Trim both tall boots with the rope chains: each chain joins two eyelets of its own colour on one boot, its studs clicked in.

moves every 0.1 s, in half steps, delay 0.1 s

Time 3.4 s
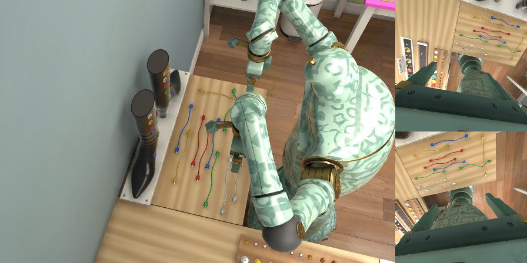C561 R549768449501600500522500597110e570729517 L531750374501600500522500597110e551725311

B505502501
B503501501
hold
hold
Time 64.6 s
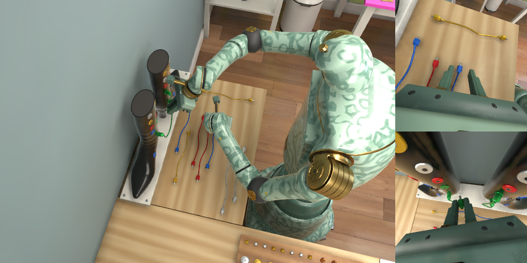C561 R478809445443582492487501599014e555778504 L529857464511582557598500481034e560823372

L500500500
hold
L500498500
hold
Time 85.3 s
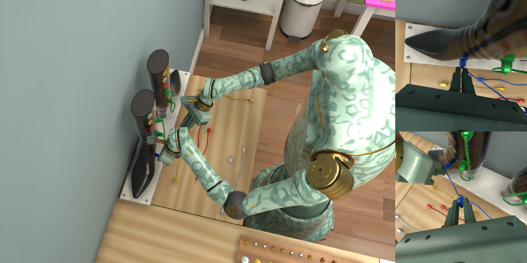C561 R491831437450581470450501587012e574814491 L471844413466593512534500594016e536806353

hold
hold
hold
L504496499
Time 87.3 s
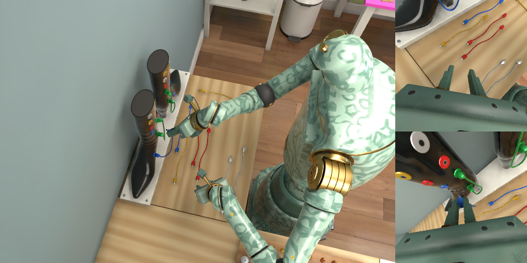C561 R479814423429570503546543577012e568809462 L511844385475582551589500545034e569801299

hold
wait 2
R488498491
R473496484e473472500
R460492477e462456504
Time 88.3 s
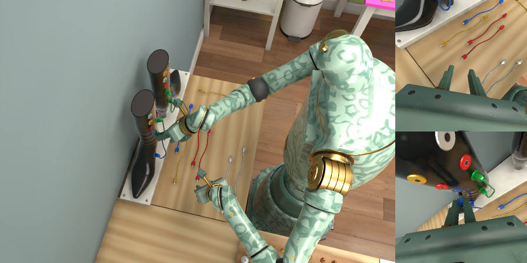C561 R469813418428570504546543577012e559799462 L511844385475582551589500545034e569801299

R484498515
R484500515
R485500513
R487500513
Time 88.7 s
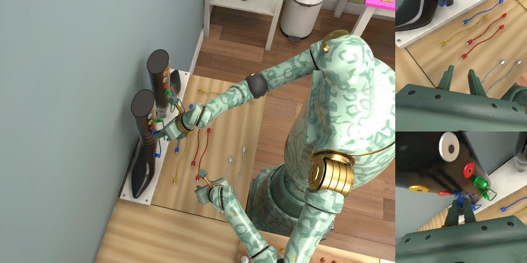C561 R467813420429570503546544577012e558796464 L511844384474582551589500545034e569801299

R490502510
R497500503
R503500497
R505500497
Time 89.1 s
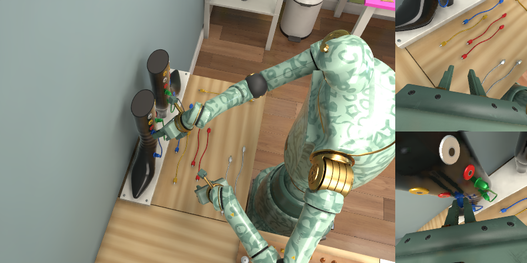C561 R466813420428570503546544577012e558796464 L511844384475582551589500545034e569801299

hold
L502498498
hold
hold
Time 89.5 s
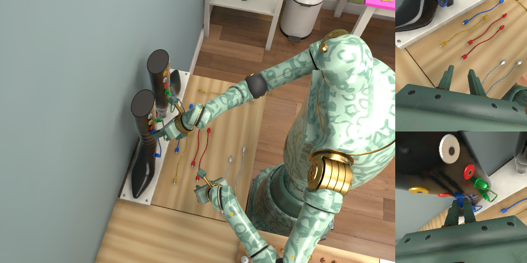C561 R466813420428569504546544577012e558796464 L511844385475582551589500545034e569801299

hold
hold
R497500505
R491500512
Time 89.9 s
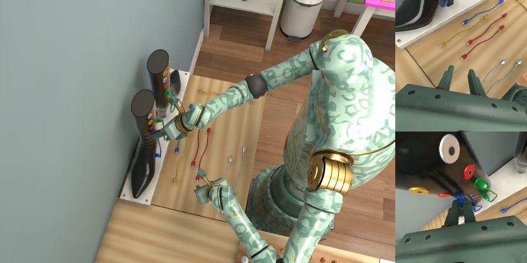C561 R466813420428569504546544577012e558796464 L511844385475582551589500545034e569801299

R488500516
R486502515
hold
hold
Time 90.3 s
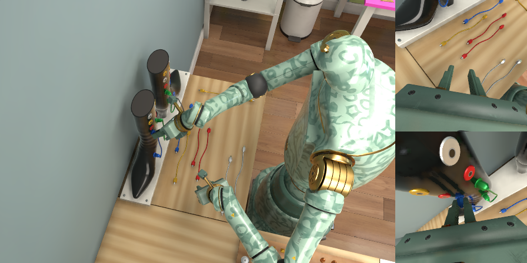C561 R466813420429570502546544577012e557796464 L511844384474582551589500545034e569801299

R494500509
R499500504
R500500502
hold
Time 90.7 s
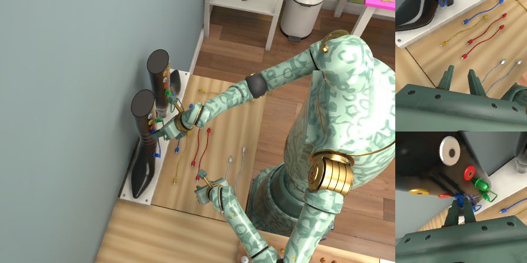C561 R466813420428570503546544577012e558796464 L511844384475582551589500545034e569801299

hold
hold
hold
hold
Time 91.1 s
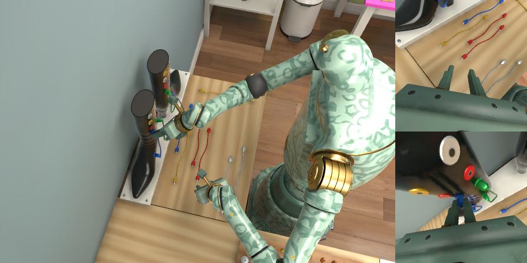C561 R466813420428570503546544577012e558796464 L511844385475582551589500545034e569801299

hold
hold
hold
hold
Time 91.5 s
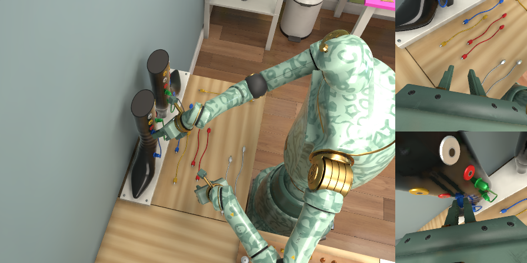C561 R466813420428570503546544577012e558796464 L511844384475582551589500545034e569801299

R499500504502500500522
hold
hold
hold
R502498498
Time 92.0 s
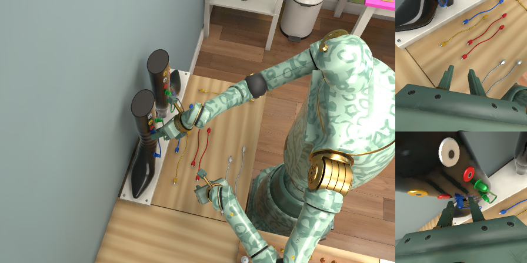C561 R466813421428569504546543578034e558796464 L511844385475582551589500545034e569801299

hold
R505498497
R512496492
R523494489502498498500
R537494488508490500500
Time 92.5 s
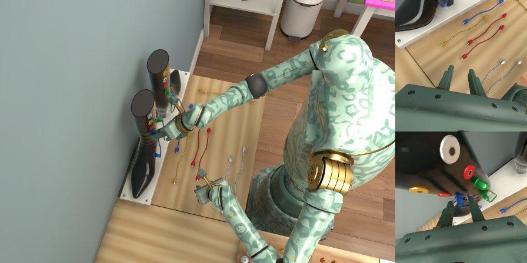C561 R467812420428569504546543578034e558797464 L511844385475582551589500545034e569801299

R546496496520476500500e511524523
R546504514539456500500e509522553
R542510534553442501500e506516577
R537516545563432502500e506506593
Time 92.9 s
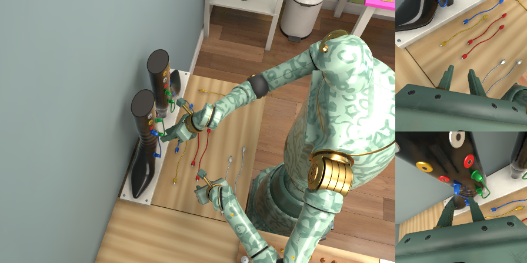C561 R476812420427569502530529591034e561802469 L511844384475582551589499545034e569801299

R536520551567428502500e506494602
R534520552569428505500e506482604
R534520552569428505500e508472602 L501500504500502500500
R534518552570428507500 L500500516500504500500
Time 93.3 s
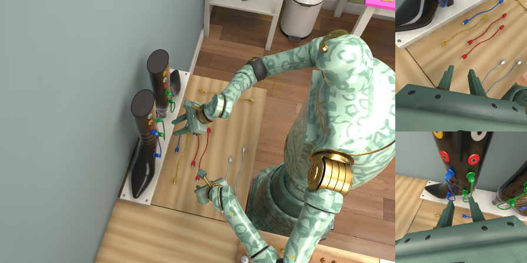C561 R484816430425566496479481596034e562801490 L511844385475582551589500545034e569801299

R534518552572426510500 L502502537500508500500
R532518552570428509500 L502506566500514500500
R532518552569430511500 L502508593500520500500
R532518552571430513500 L503508609500524500500
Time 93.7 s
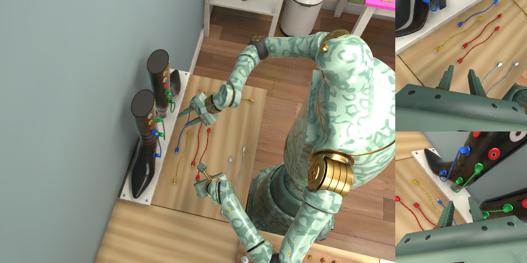C561 R491820441424564490440437550034e566793511 L511845393478582553592499539034e565806305

R532516550571432513500 L503508615500526500500
R532516548570432515500 L503508615500528500500e455532601
R533516546570432517500 L503508615500528500500
R533516546568434519500e530448552 L503508615500526500500
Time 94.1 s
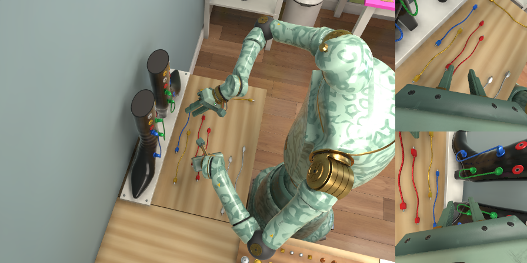C561 R498824452423562484442422477034e572783526 L511847418489582556598499520034e554814326

R533516546569432521500 L503508617500526500500
R533516546571432524500 L503508617500526500500
R535516545571434524500 L503508615502526502500
R536516543568438525500 L505512610502524502500
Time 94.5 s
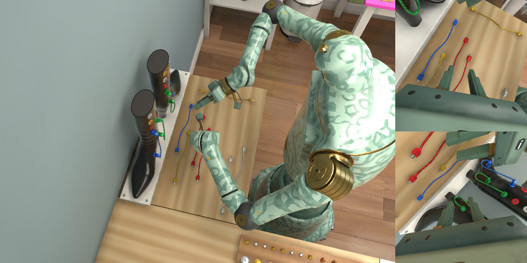C561 R505828462423559476482444419034e579773536 L512849444502582557600499499034e545815350

R532514540564440526500 L503518599500522500500
R525512534553450522500 L502528576500516500500
R519510525538464514500 L502532548502510500500
R512506511521480509500 L500526520
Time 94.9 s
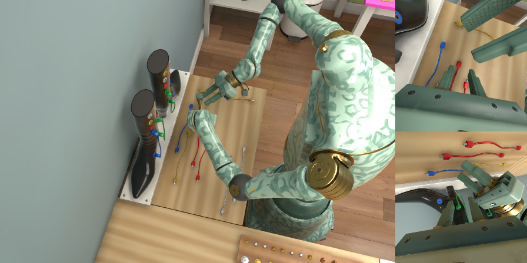C561 R512831471424557470528488405034e587766542 L513853465511582556598499482034e543811372

R505502503509492504500 L499516504
hold
R500498500
hold
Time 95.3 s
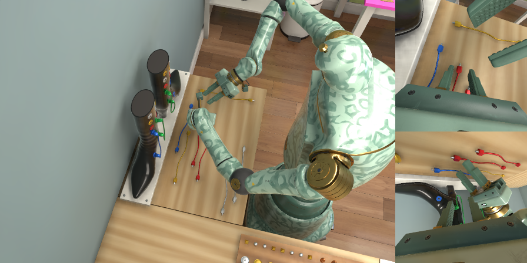C561 R513832473424557469537499407034e588765543 L513857468512582556598499480034e544811375

hold
L500514502
L501528506500498500500
L500534508
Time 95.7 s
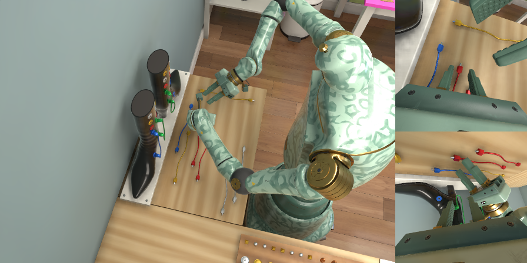C561 R513832473424557469537499407034e588764543 L513859469512582556598499481034e544811376

L501532506500498500500
L502520502
L500506500
hold
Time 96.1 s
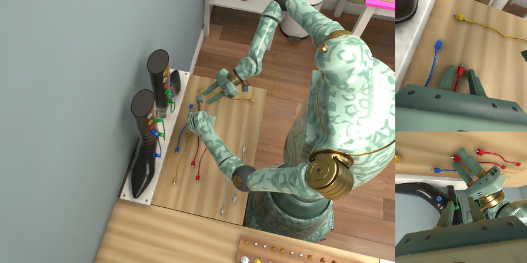C561 R513832473424557469537499407034e588765543 L513865470511582556598499482034e546811378

hold
R500500500500500500526 L500500500500500502466
hold
hold
hold
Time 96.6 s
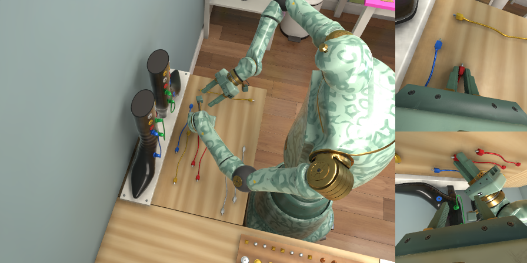C561 R513832473424557469537499407060e588765543 L513865470511582556598500482014e546812378

hold
L500498500
L499490494500498500500
L497478485500496500500
L494460470500490500500
L490438451500478498500
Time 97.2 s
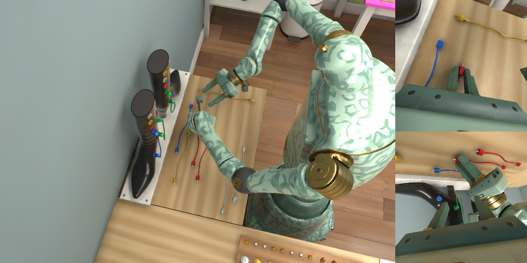C561 R513832473424557469537499407060e588765543 L512863468509582556599500483014e545812376

L485426435500466498500e500512426
L484422425500454500500
L481420418500446500500
L481420418500444498500
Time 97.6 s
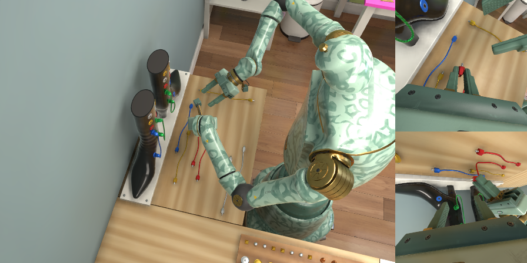C561 R513832473424557469537499407060e588764543 L509847455495582557600500509014e545814360

L480422416500444498500
L478426413500444500500
L477432409498444500500
L476438405498442500500e496488460
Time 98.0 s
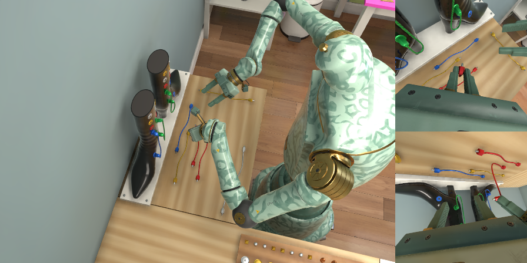C561 R513832473424557469537499407060e588764543 L505831436472582550587500549014e544813346

R499500494 L478444413500448500500
R500500482 L481450426500456500500
R499504459 L485456448498468500500
R495510427 L492462472498484500500
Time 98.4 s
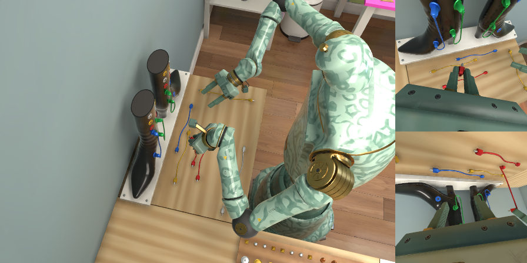C561 R513832471424557469537499407060e587765542 L500818418455582536563500578014e543810338

R492514404e425532441 L496466489500494500500
R491516390e420538427 L498466498
R493516384e426544418 L500458498
R495516384e434544410 L501446496
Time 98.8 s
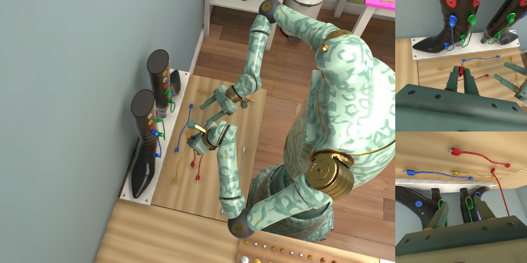C561 R511835451424557469537499407060e572772531 L499810414453582532557500583014e539806338

R495516384e443542406 L501432496
R492514388e453540404 L501424496500498500500
R483512398e461532408 L500430498
R470508422e470516424 L502450502
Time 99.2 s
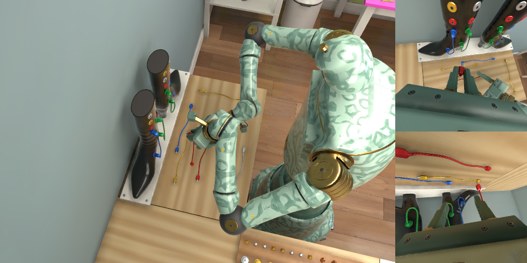C561 R510839426424558469537499407060e559781510 L499796413452582532556500583014e531795338

R462504440e477504438 L501468506
R461500455e482496451 L502486509
R474498461 L503496507500498500500
R494496462 L501498504500498500500
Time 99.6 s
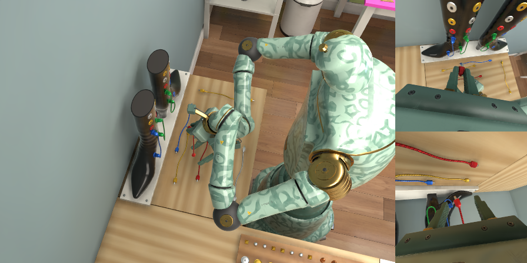C561 R502840411424558469537499407060e553783495 L499789414453582532556500583014e527788339

R505494468
R506496481 L502500500
R504498491
hold
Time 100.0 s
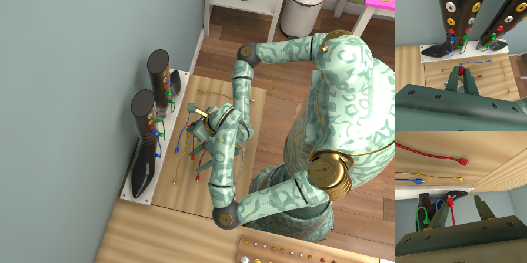C561 R502840404424558469537499407060e552784489 L499789415452582531555500584014e527787340

R502500500
hold
hold
hold
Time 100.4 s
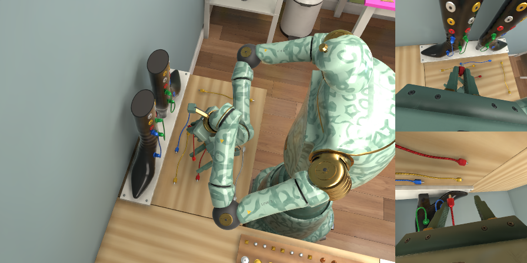C561 R502840404424558469537499407060e552784489 L499789415452582531555500583014e527787340

hold
hold
hold
R500498500500500500460
